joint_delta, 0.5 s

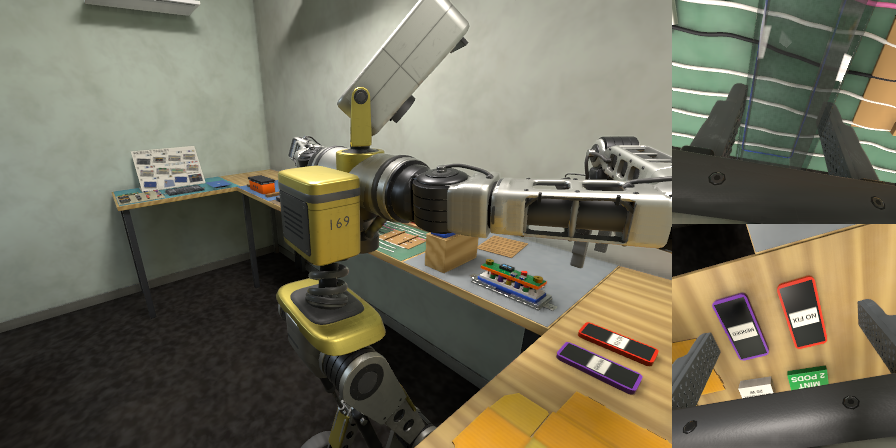R joints 97 67 -88 109 -85 97 128, 409 -312 190, 0 0 -100, 100 7 0, 110. L joints 104 76 -123 87 -85 71 15, 413 483 60, 0 0 -100, 9 -100 0, 56. Torso joints 396. Base. Camera -366 -588 498, 47 82 -33, 86 -51 -4

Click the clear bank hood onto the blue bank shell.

R500500500500500500500501 L613509597550512705511495 B500500500
